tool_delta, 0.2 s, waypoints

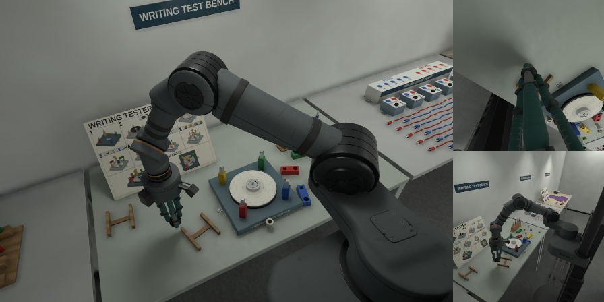R -209 701 492, 0 100 0, -41 0 91, 28. Base. Camera 786, -4 66 75, 100 7 0

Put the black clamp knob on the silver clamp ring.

R445505491501499473496 B500500500
